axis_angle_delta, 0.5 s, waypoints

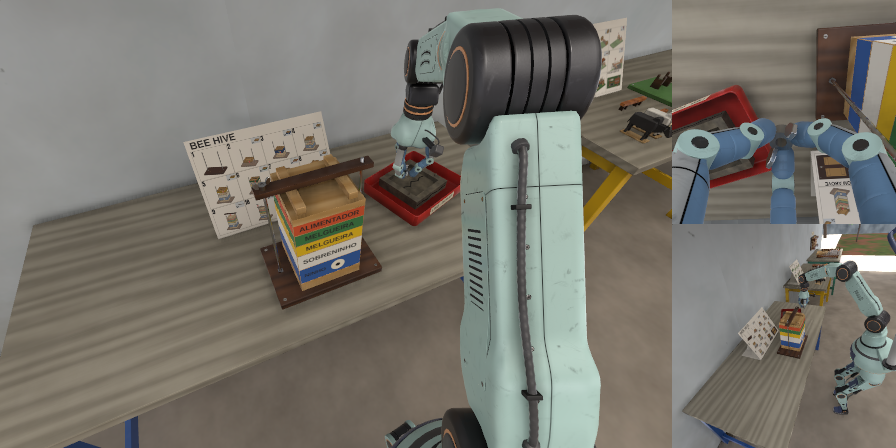R 474 -312 1033, 0 -1 -100, 68 74 0, 12, tips 0 -16 147, 10 7 145, -13 6 147. Base. Camera 39 167 1521, 57 -37 -74, -54 -84 0

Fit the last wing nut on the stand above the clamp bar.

position: 4.4 7.9 8.4; rotation: 0.04 0.04 1.00 4.9; gripper: 0.0; thumb: 0.0 1.3 -0.6; index: -1.4 -0.7 -0.8; middle: 1.6 -1.1 -1.1
base: 0.0 0.0 0.0
